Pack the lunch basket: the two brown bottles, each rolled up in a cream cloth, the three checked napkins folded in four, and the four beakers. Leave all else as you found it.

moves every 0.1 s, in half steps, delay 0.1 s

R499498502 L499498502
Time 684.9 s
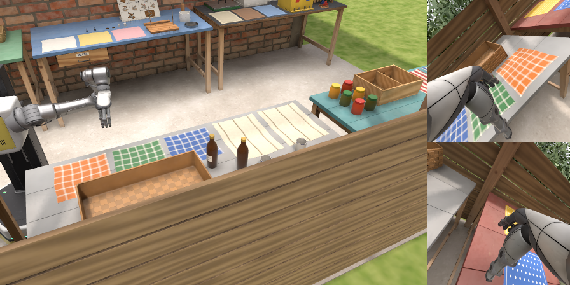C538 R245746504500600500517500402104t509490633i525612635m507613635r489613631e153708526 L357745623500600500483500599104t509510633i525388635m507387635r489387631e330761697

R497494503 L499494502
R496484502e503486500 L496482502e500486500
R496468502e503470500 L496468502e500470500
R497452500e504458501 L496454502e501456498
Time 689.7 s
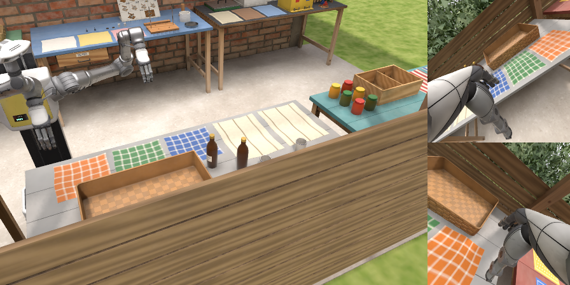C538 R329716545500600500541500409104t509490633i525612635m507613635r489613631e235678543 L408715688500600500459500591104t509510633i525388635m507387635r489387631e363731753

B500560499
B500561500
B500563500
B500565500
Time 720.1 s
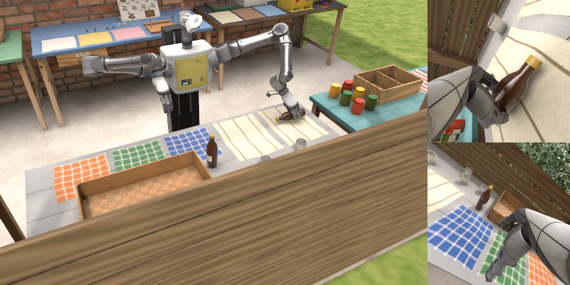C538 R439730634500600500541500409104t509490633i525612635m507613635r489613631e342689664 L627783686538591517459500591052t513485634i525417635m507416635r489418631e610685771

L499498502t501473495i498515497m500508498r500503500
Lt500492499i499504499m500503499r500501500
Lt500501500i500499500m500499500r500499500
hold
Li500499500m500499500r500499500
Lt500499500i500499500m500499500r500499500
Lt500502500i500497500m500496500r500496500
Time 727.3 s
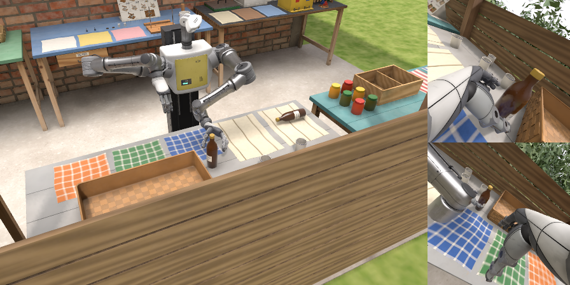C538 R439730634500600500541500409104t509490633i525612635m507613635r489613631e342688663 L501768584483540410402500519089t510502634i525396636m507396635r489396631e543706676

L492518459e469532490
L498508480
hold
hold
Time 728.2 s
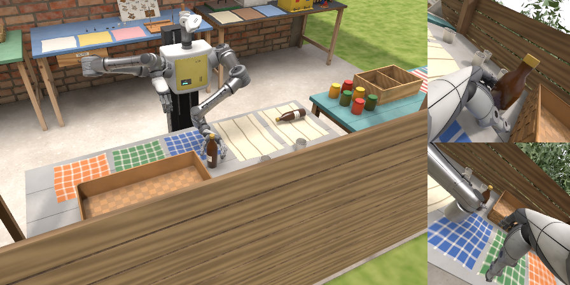C538 R439730634500600500541500409104t509490633i525612635m507613635r489613631e342688664 L500771578483540410402500518083t510499634i525400636m507399635r489399631e540710674

Lt501496500i500505500m500505500r500505500
Lt501496500i500505500m500505500r500505500
Lt501496500i500505500m500505500r500505500
Lt501496500i500505500m500505500r500505500
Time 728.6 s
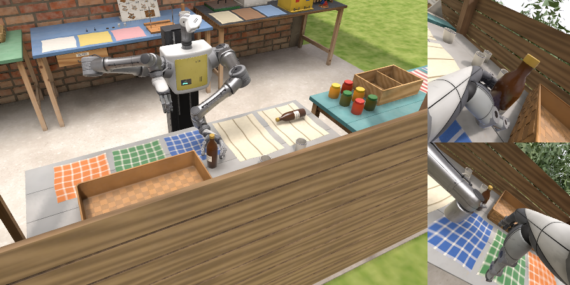C538 R439730634500600500541500409104t509490633i525612635m507613635r489613631e342688663 L500771578483540410402500518072t511494634i525406635m507405635r489406631e540710674

Lt501496500i500505500m500505500r500505500
Lt501496500i500505500m500505500r500505500
Lt501496500i500505500m500505500r500505500
Lt501495500i500505500m500505500r500505500
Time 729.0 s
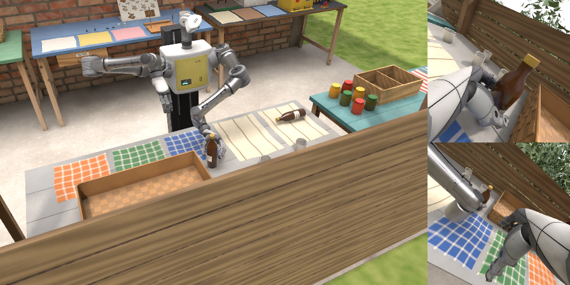C538 R439730634500600500541500409104t509490633i525612635m507613635r489613631e342688663 L500771578483540410402500518061t512489634i525412635m507411636r489412631e540710674

Lt501495500i500505500m500505500r500505500
Lt501495500i500505500m500500499r499500500
Lt500500501i500501500m500501500r499500500
Lt501487499i499507499m500505499r500502500
Lt502473495i498514497m500509498r500504500
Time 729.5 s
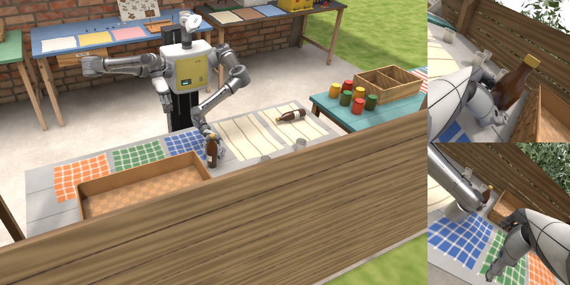C538 R439730634500600500541500409104t509490633i525612635m507613635r489613631e342688664 L500771578483540410402500518055t513486634i525416636m507413636r488414631e540710674

Lt503464490i498520495m500512497r500506499
Lt503465491r500506499
L502498504500500500500t503464490i499521495m499513497
Lt503464491i499521496
Lt503464490
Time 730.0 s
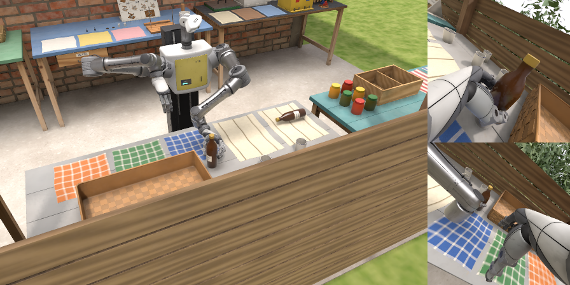C538 R439730634500600500541500409104t509490633i525612635m507613635r489613631e342688664 L500771578483541410402500518051t513484634i525418635m506415635r489415631e540710674

Lt503463490
L500494503t503463490
L502474507t503464490
L503452515t503463490
L512432536503502497500t502463490
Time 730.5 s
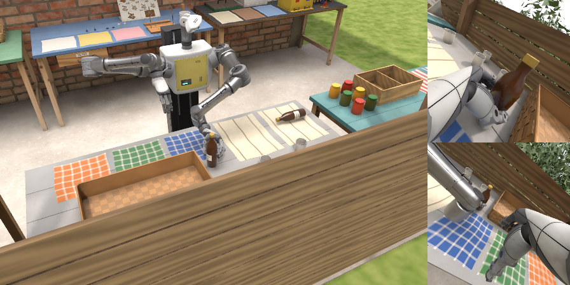C538 R439730633500600500541500409104t509490633i525612635m507613635r489613631e342689664 L500767579483541410402500518051t513484634i525418635m506415635r488416631e541706675

L520428556508504494500t502463490
L531438566515508489500t502463490
L535456564521514484500t502463490
L538472558527516481500t502463490m500512498
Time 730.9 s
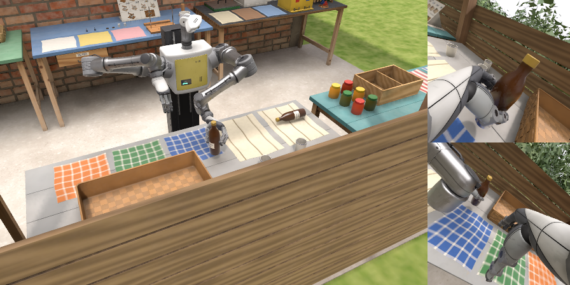C538 R439730634500600500541500409104t509490633i525612635m507613635r489613631e342688664 L505756591481550416403505524051t513484634i525419635m506416635r488416631e551692681

L537478552527514481500t502463490
L535482548525514479500t502463490
L534484547525516479500t502463490
L534486547525516479500t502463490
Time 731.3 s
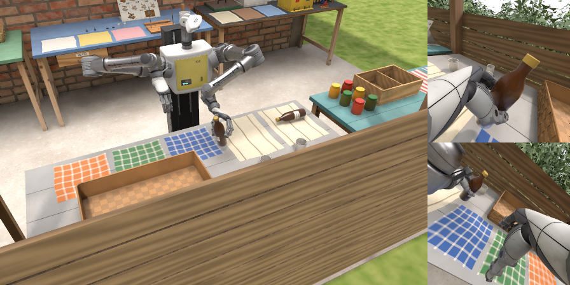C538 R439730634500600500541500409104t509490633i525612635m507613635r489613631e342688664 L512754602482567428408514536051t513484634i525419635m507416636r488416631e559682688

L534486544525516479500t502463490
L534488544527514481500t502463490r501506499
L534488544527514481500t502463490
L534492547525516479500t502463490
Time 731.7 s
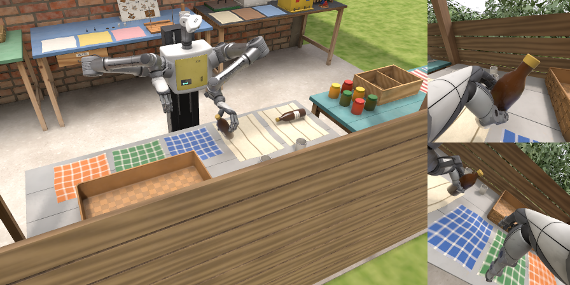C538 R439730634500600500541500409104t509490633i525612635m507613635r489613631e342688664 L519753611485582444415518549051t513484634i525419635m507416636r489416631e565674695

L537492547525516479500t502463490
L537496547527514481500t502463490
L537496547527514481500t502463490
L535500545525514479500t502463490
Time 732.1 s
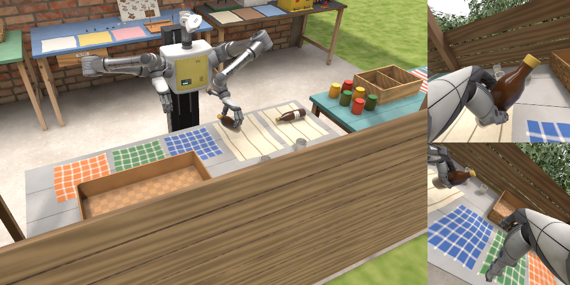C538 R439730634500600500541500409104t509490633i525612635m507613635r489613631e342688664 L527753621493592461424520561051t513484634i525419635m507416636r489416631e570669701

L535500545525516479500t502463490
L535502542525514479500t502463490e509482521
L535504542527514481500t502463490e506484518
L535508542527514481500t502463490e507488516
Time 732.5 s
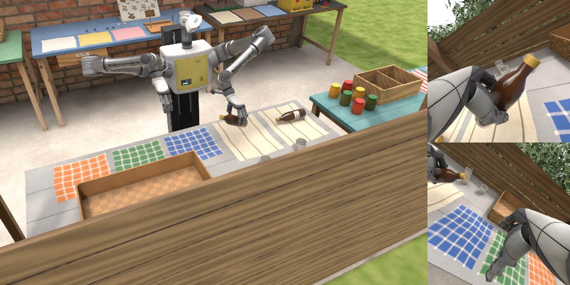C538 R439730634500600500541500409104t509490633i525612635m507613635r489613631e342688664 L534755630504598479433518572051t513484634i526419635m507416636r489416631e573665706

L535508542525516479500t501463490e508492515
L534512544525516479500t501463490e504494511
L535514542525514479500t501463490
L532516543527514481500t501463490
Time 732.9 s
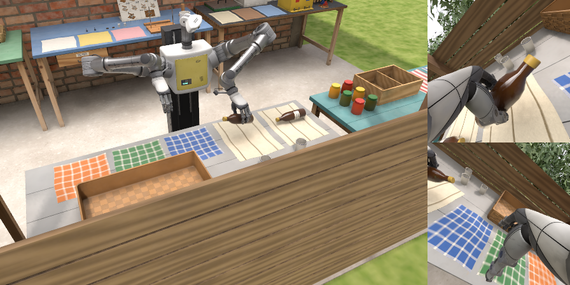C538 R439730634500600500541500409104t509490633i525612635m507613635r489613631e342689664 L542758639517598496444513582051t513484634i526419635m507416636r489416631e574663710

L533520541527514481500t501463490
L535528542525514479500t501463490
L533538541524514481500t501463490
L528556534521512484500t501463490
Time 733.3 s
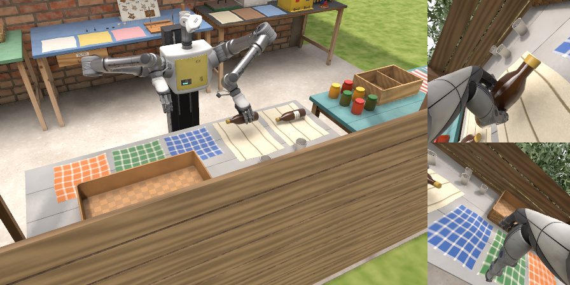C538 R439730634500600500541500409104t509490633i525612635m507613635r489613631e342689664 L549765648531595511454505589051t513484634i526419635m507416636r489416631e575664710

L521572528516510487500t501463490
L511568517509506492500t501463490
L505550507t501463490
L500524503t501463490
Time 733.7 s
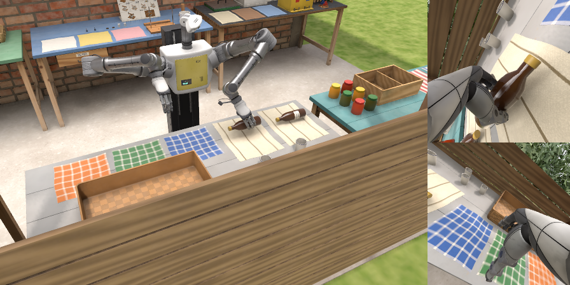C538 R439730634500600500541500409104t509490633i525612635m507613635r489613631e342689664 L552778651537591517459500591051t513484634i526419635m507416636r489416631e574671703

Lt501463490
Lt501463490
Lt501463490
Lt501463490
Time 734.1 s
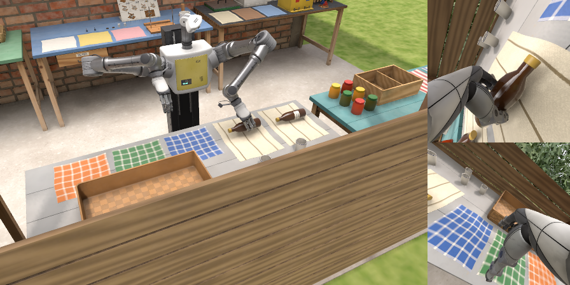C538 R439730634500600500541500409104t509490633i525612635m507613635r489613631e342688664 L552779651537591517459500591051t513484634i526419635m507416636r489416631e574672703

L500500500t501463490r500505500
L502502501t501463490
L500504503t501463490e497504495
L500502503t501463490r500506499e492502494
L499504502t501463490
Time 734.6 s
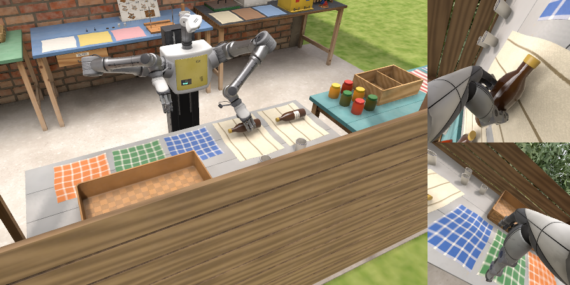C538 R439730634500600500541500409104t509490633i525612635m507613635r489613631e342688664 L552781651537591517459500591051t513484634i526418636m507416636r489416632e574673702

L499502502t501463490
L500504503t501463490
L500504503t501463490
L500504503t501463490
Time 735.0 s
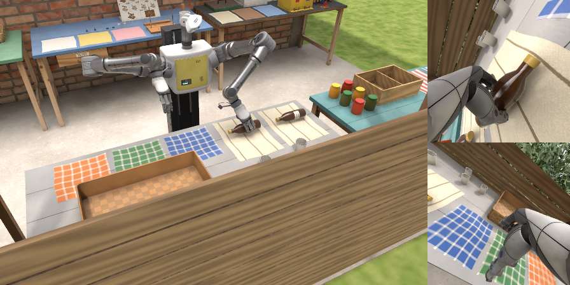C538 R439730634500600500541500409104t509490633i525612635m507613635r489613631e342688664 L552782651537591517459500591051t513484634i526419635m507416636r489416631e573674701

L500504503t501463490
L500504503t501463490
L500504503t501463490
Lt501463490
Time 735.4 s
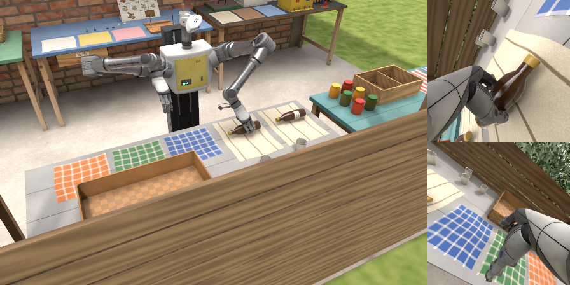C538 R439730634500600500541500409104t509490633i525612635m507613635r489613631e342688664 L552784651537591517459500591051t513484634i526419635m507416636r489416631e573675700

Lt501463490
L500496503t501463490
Lt501463490
Lt501463490
Lt501463490
Lt501463490
Lt501463490
L500500503t500481497i499510498m500506499r500503500
Lt500499500i500501500m500501500r500501500
Lt500501500i500499500m500499500r500499500
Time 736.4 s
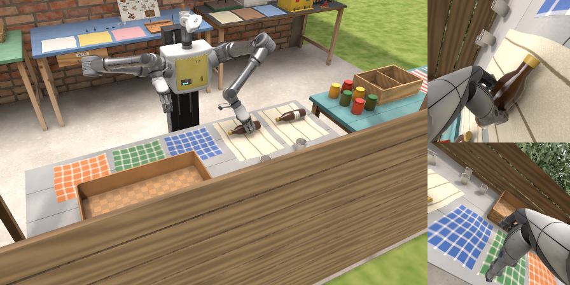C538 R439730634500600500541500409104t509490633i525612635m507613635r489613631e342688664 L552784651537591517459500591051t513485634i526418635m507416636r489416632e573675700

hold
Lt500499500i500499500m500499500r500499500
Lt500501500i500499500m500499500r500499500
Lt499504500i500495500m500495500r500495500
